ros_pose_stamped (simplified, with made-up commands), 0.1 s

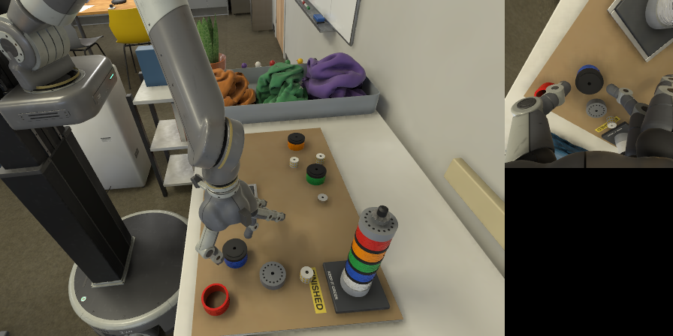R 487 -393 76, 1 -2 -100, 79 61 0, 65, tips 0 -45 176, 30 122 159, 0 43 178, -30 123 159. Base. Camera 520 -766 626, 4 75 -67, 99 -10 -5
pose: {position: {x: 0.4868, y: -0.3935, z: 0.0761}, orientation: {x: 0.440, y: 0.898, z: -0.004, w: 0.009}}
gripper: {position: 0.0651}
thumb: {thumb_x: 0.0000, thumb_y: -0.0453, thumb_z: 0.1760}
index: {index_x: 0.0303, index_y: 0.1223, index_z: 0.1592}
middle: {middle_x: 0.0000, middle_y: 0.0430, middle_z: 0.1782}
ring: {ring_x: -0.0303, ring_y: 0.1226, ring_z: 0.1590}
base: {forward: 0.0000, left: 0.0000, turn_left: 0.000}

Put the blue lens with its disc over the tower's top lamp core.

pose: {position: {x: 0.4852, y: -0.3925, z: 0.0781}, orientation: {x: 0.447, y: 0.892, z: -0.034, w: 0.059}}
gripper: {position: 0.0682}
thumb: {thumb_x: 0.0000, thumb_y: -0.0460, thumb_z: 0.1760}
index: {index_x: 0.0303, index_y: 0.1251, index_z: 0.1564}
middle: {middle_x: 0.0000, middle_y: 0.0443, middle_z: 0.1782}
ring: {ring_x: -0.0303, ring_y: 0.1247, ring_z: 0.1568}
base: {forward: -0.0001, left: 0.0000, turn_left: 0.000}
